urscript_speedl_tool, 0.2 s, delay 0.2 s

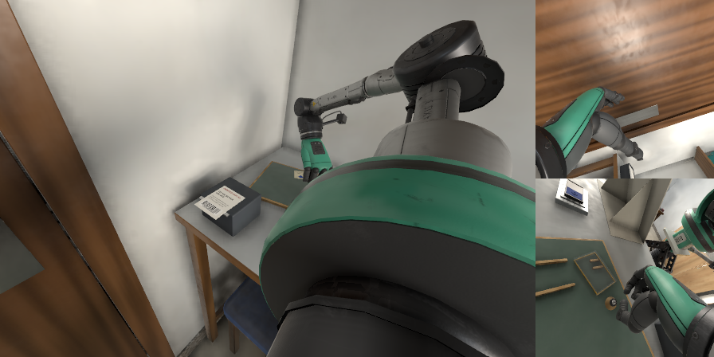R 168 383 514, -1 100 0, 26 0 -96, 3, tips 17 34 106, 18 60 108, 6 43 74, -10 40 66, -21 39 60. L -376 248 -126, 27 -36 89, 94 -8 -32, 96, tips 15 12 123, 21 -106 124, 4 -106 125, -13 -107 122, -28 -104 102. Base. Head -60 33. Camera 1351, 4 58 81, 100 -8 0

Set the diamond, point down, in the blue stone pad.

speedl(in_tool([-0.001, -0.001, -0.002, 0.00, 0.00, 0.00]), a=5) # right
rq_move(246) # right
set_thumb([0.000, 0.000, 0.000]) # right
set_index([0.000, 0.000, 0.000]) # right
set_middle([0.000, 0.000, 0.000]) # right
set_ring([0.000, 0.000, 0.000]) # right
set_little([0.000, 0.000, 0.000]) # right
speedl(in_tool([0.000, 0.000, 0.000, 0.00, 0.00, 0.00]), a=5) # left
rq_move(0) # left
set_thumb([0.000, 0.000, 0.000]) # left
set_index([0.000, 0.000, 0.000]) # left
set_middle([0.000, 0.000, 0.000]) # left
set_ring([0.000, 0.000, 0.000]) # left
set_little([0.000, 0.000, 0.000]) # left
set_base([0.000, 0.000, 0.00])
set_head([0.00, 0.00])
